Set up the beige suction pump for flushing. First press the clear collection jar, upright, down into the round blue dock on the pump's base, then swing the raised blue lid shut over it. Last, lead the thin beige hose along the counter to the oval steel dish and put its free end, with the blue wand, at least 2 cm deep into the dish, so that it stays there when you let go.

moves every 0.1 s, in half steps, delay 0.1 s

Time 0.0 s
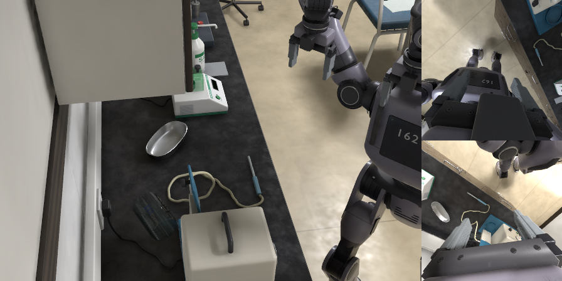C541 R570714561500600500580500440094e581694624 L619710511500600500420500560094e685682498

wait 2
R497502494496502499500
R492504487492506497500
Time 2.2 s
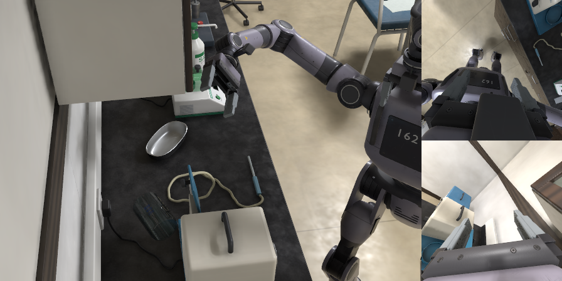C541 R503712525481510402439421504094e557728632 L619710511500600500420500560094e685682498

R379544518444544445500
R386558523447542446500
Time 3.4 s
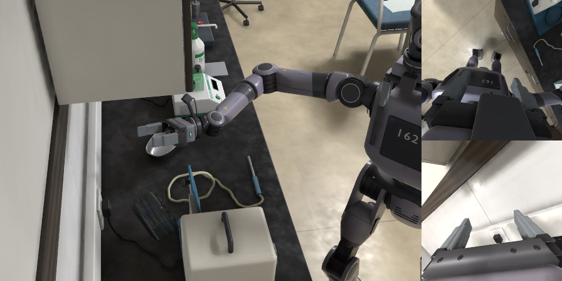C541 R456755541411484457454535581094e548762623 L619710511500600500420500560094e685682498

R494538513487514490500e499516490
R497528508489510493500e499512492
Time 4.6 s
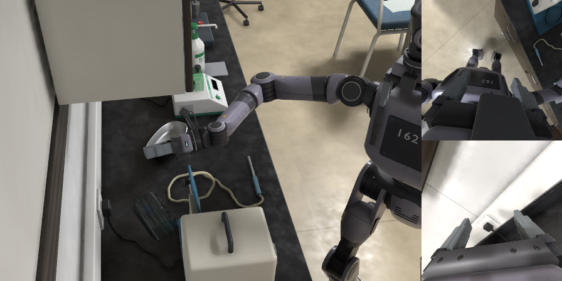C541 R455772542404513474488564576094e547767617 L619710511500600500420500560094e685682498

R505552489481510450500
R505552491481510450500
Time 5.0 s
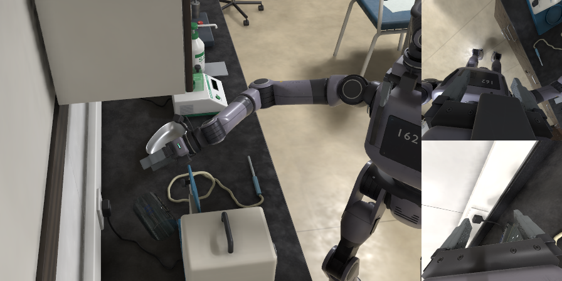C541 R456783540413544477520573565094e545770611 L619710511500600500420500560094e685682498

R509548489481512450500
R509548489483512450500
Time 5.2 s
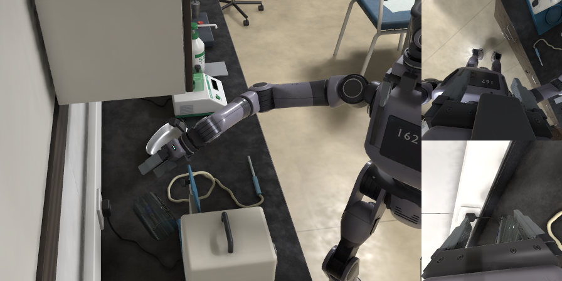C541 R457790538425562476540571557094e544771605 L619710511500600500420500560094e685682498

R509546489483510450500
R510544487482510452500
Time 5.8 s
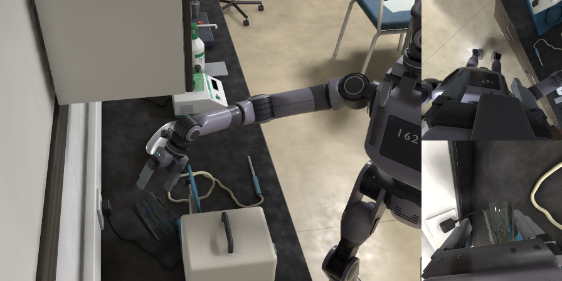C541 R459800535452583471570556543094e542772594 L619710511500600500420500560094e685682498

R500500500500500500500
hold
hold
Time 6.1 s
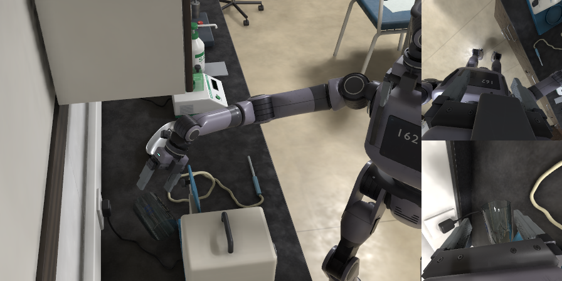C541 R459800535452583470570556543094e542772593 L619710511500600500420500560094e685682498

hold
R499520492501502496500
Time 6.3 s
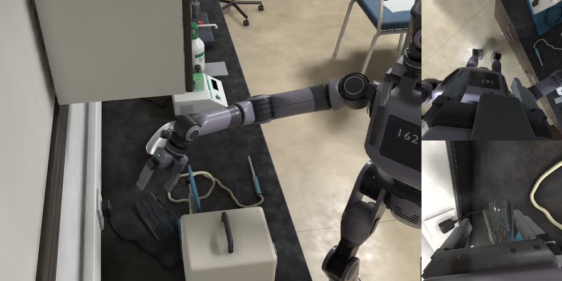C541 R459800535452583470570556543094e542771593 L619710511500600500420500560094e685682498

R498538482503502494500
R497544478505502493500
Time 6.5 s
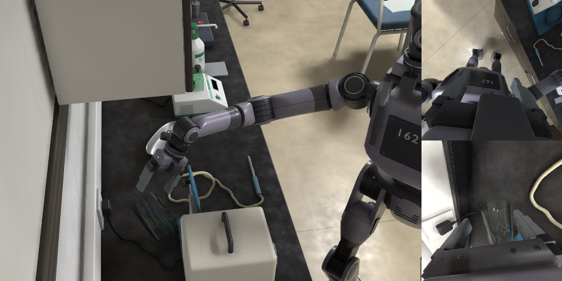C541 R459803534454584471572554543094e542772592 L619710511500600500420500560094e685682498

R493540481
R490534483
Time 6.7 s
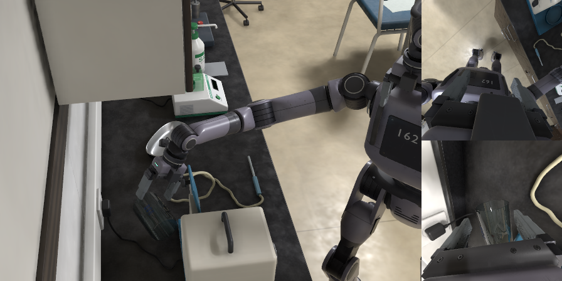C541 R459808532456585473573552544094e542772588 L619710511500600500420500560094e685682498

R490526487
R495514493
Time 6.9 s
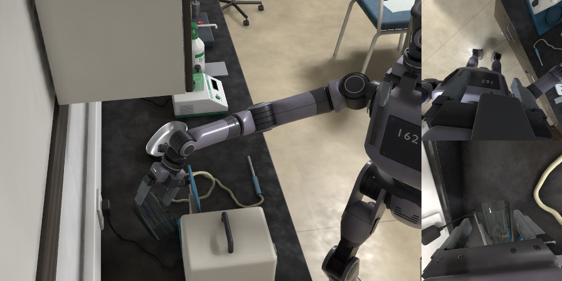C541 R457812530456585473573552544094e542773583 L619710511500600500420500560094e685682498

R498504498
hold
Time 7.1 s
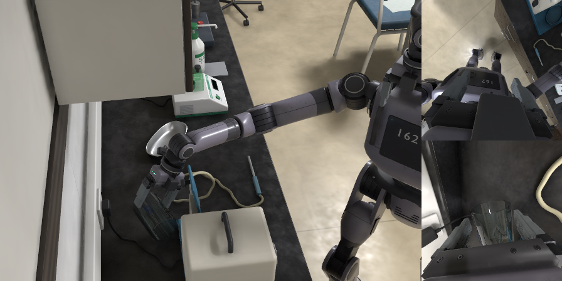C541 R457812529455585473573552544094e542773583 L619710511500600500420500560094e685682498

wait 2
R496508499
R493516495
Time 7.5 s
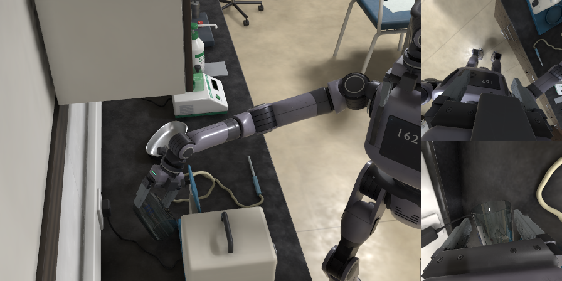C541 R457813529455585473573552544094e542773582 L619710511500600500420500560094e685682498

R493518493
R491518495
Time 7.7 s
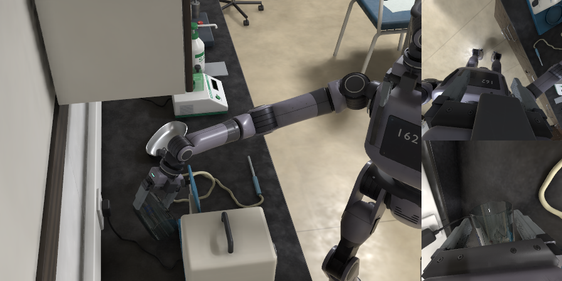C541 R456815528455585473573552544094e542773580 L619710511500600500420500560094e685682498

R491518495
R491516495
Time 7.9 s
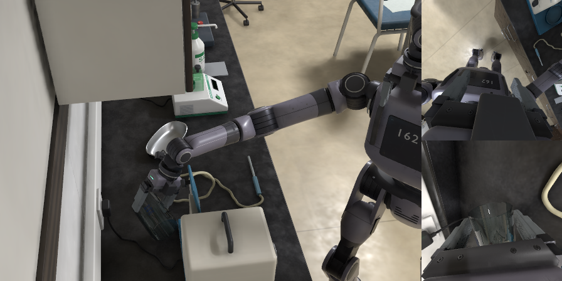C541 R455817528455585473573552544094e542773579 L619710511500600500420500560094e685682498

R495510495
hold
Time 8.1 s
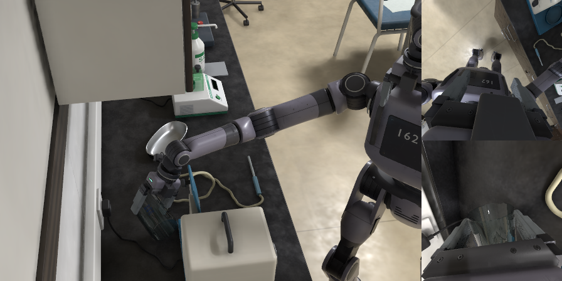C541 R454818527455585473573552544094e542772576 L619710511500600500420500560094e685682498

hold
R500500500500500500460
R500500502500500500460
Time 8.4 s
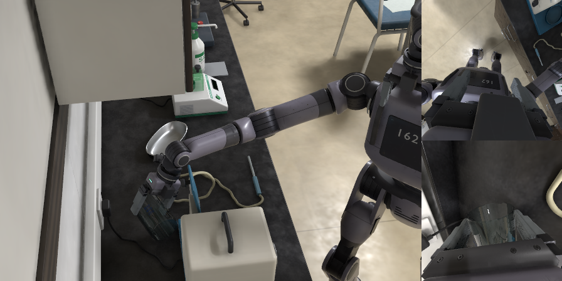C541 R454818527455585473573552544094e542772576 L619710511500600500420500560094e685682498

R500500500500500500460
hold
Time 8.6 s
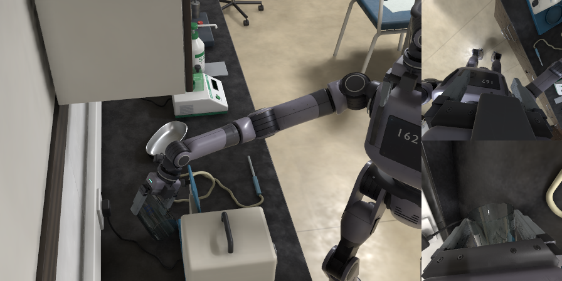C541 R454818527455585473573552544086e542772576 L619710511500600500420500560094e685682498

R500500500500500500490
R500500500500500500490
R500496502500500500490
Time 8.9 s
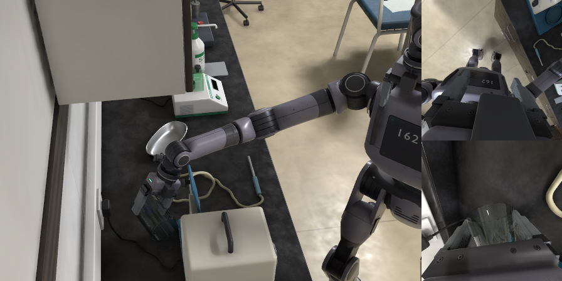C541 R454818527455585473573552544086e542772576 L619710511500600500420500560094e685682498

R499482506
R498464512
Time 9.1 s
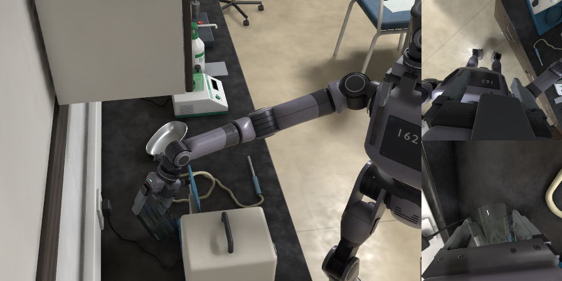C541 R454818528456585473573552544086e542772576 L619710511500600500420500560094e685682498

R497452521
R495450527
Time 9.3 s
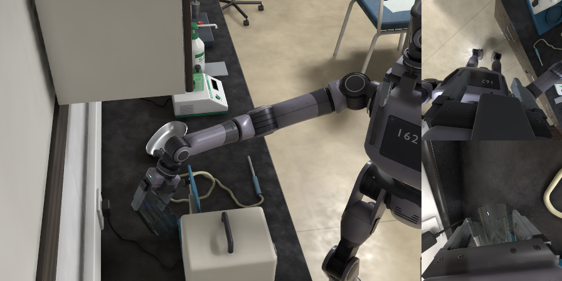C541 R454813529455585473573552544086e542771578 L619710511500600500420500560094e685682498

R495456527
R497464523
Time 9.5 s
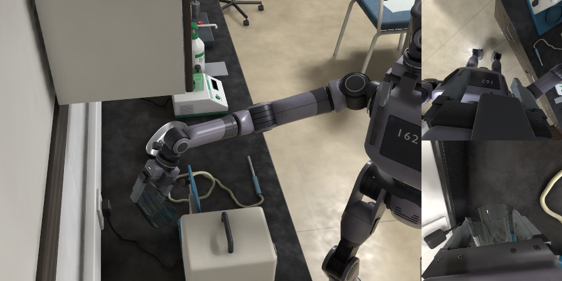C541 R453808532455585473573552544086e541770580 L619710511500600500420500560094e685682498

R498480514
hold
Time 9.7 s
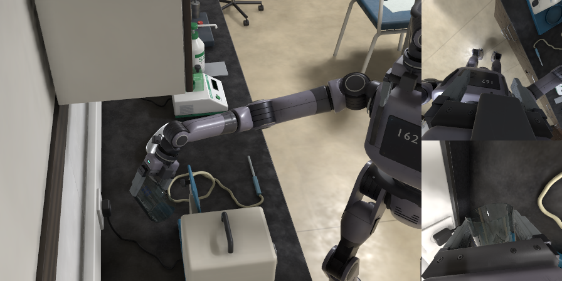C541 R453805535455585473573552544086e541769583 L619710511500600500420500560094e685682498

R500500500
hold
hold
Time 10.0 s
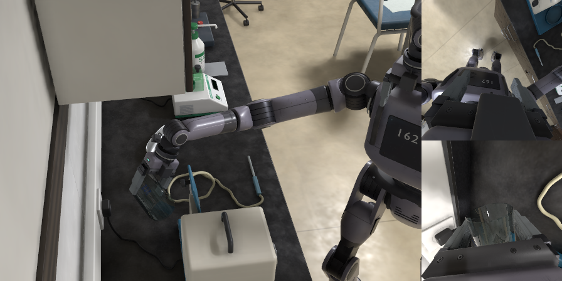C541 R453805535455585473573552544086e541768583 L619710511500600500420500560094e685682498

R502480516505496509500
R504458534511490519500
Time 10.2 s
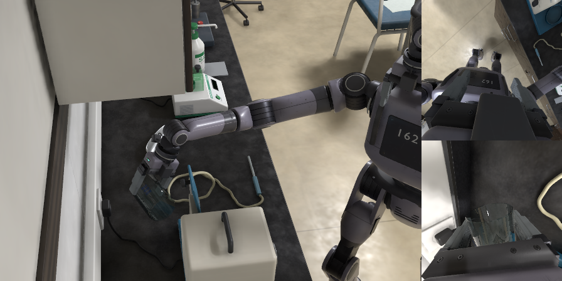C541 R453804535455585473573552544086e541768583 L619710511500600500420500560094e685682498

R507436550516484526500
R508426558518482532500
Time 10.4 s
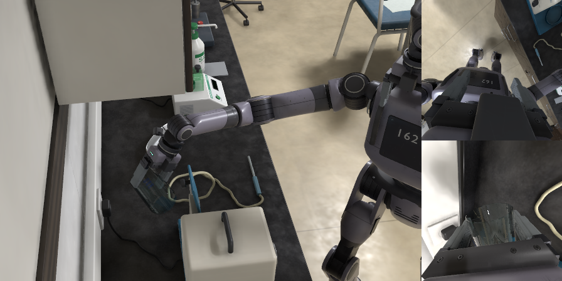C541 R454799540449582476566556550086e541769589 L619710511500600500420500560094e685682498

R510420561519480536500
R514420559519480536500
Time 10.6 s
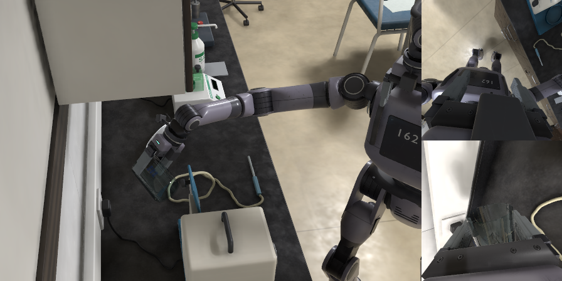C541 R455790546440577478555560559086e542768599 L619710511500600500420500560094e685682498

R530420546521480536500
R549420532521480536500
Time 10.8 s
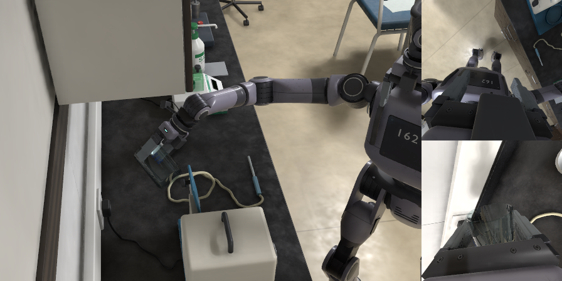C541 R456782552431569479541562567086e543765610 L619710511500600500420500560094e685682498

R569426517519482534500
R583432505516482530500
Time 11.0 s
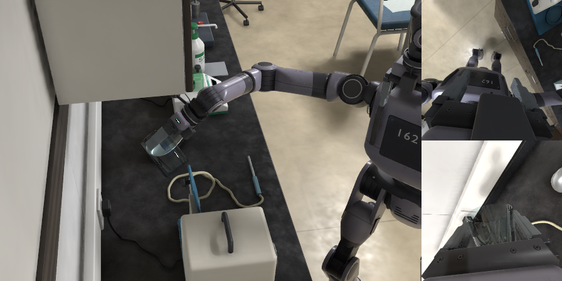C541 R463773555424561479528561574086e547759620 L619710511500600500420500560094e685682498

R591436498516482528500e544402561
R591438498516484528500
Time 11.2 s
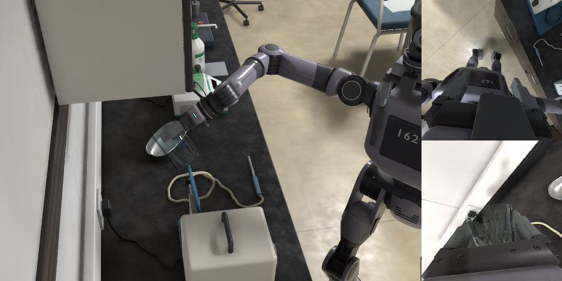C541 R472766555419554477516558580086e551748629 L619710511500600500420500560094e685682498

R591438498516484528500
R590440492516484530500
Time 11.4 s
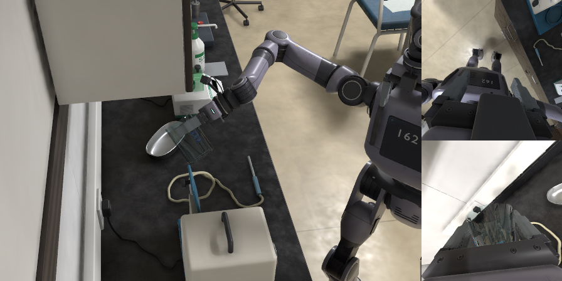C541 R482760555415546475505554584086e556738634 L619710511500600500420500560094e685682498

R584448477518482532500
R575462460519480534500
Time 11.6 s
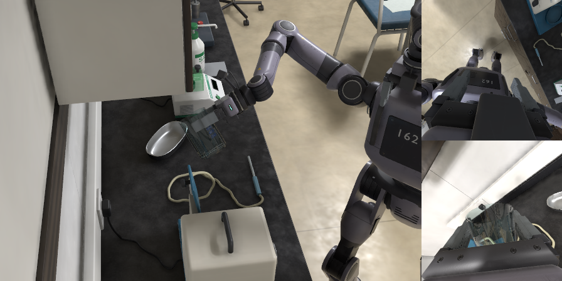C541 R492754554412538473493548587086e561732637 L619710511500600500420500560094e685682498

R558486436519480536500
R543506414519480538500
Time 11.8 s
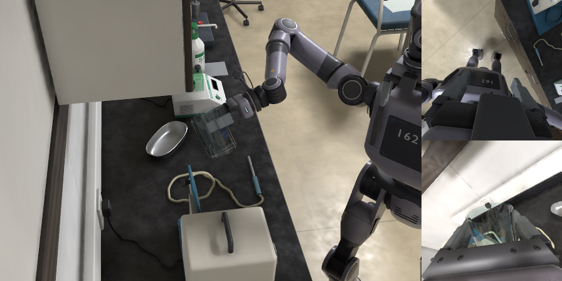C541 R500750549410528468481540590086e562730638 L619710511500600500420500560094e685682498

R532520403519480538500
R525526400519482536500e443668419
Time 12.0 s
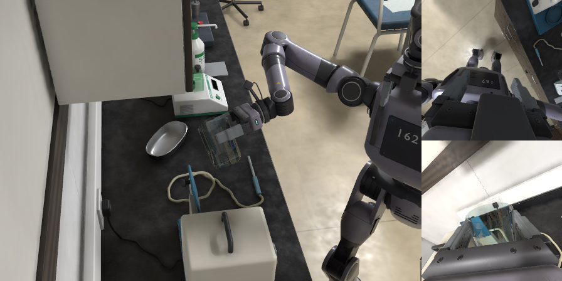C541 R504752539409518463469529591086e555739633 L619710511500600500420500560094e685682498

R525530400519482534500e466650414
R525534400517482534500e485612419
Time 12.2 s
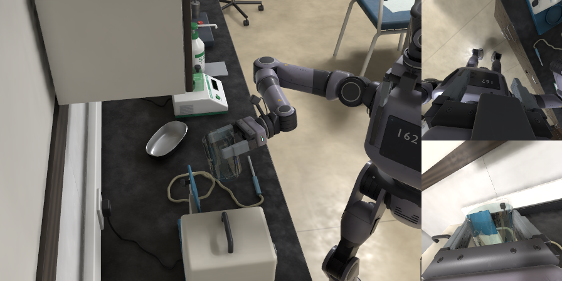C541 R507755528410510458460518590086e549757624 L619710511500600500420500560094e685682498

R517550415514484528500
R506564435511488519500
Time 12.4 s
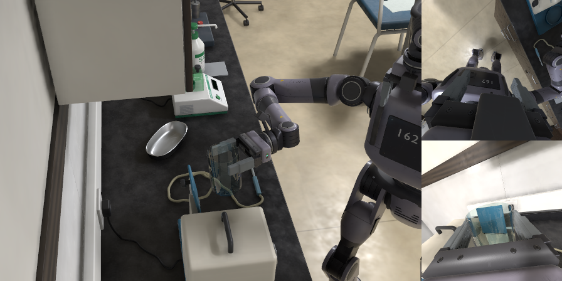C541 R509759517412502453453507588086e547770615 L619710511500600500420500560094e685682498

R493576459506492511500
R485578478
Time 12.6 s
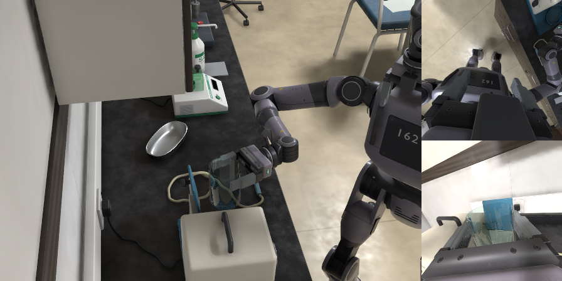C541 R509767511413498450450501587086e547777610 L619710511500600500420500560094e685682498

R482576488
R485570490
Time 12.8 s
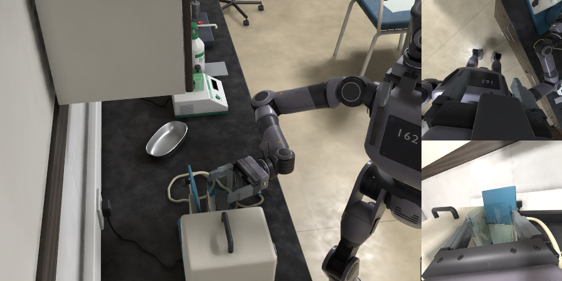C541 R507775509414497449449500586086e549780609 L619710511500600500420500560094e685682498

R489556493
R494538499
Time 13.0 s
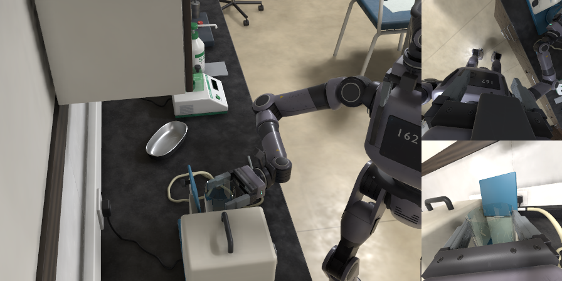C541 R505783508414497449449500586086e550783609 L619710511500600500420500560094e685682498

R496522501
R498512500502500500500
